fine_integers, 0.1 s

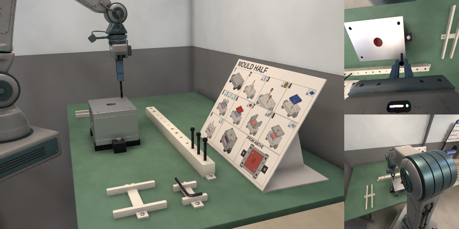R 384 -231 1054, 0 -1 -100, 65 76 -1, 12. Base. Camera -532 -1006 1263, 82 50 -29, 51 -86 -3
38433,-23122,105411,-10859,-29474,198,1165,0,0,0

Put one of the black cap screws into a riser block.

38435,-23112,104867,-10863,-29476,196,47,-1,-1,-3
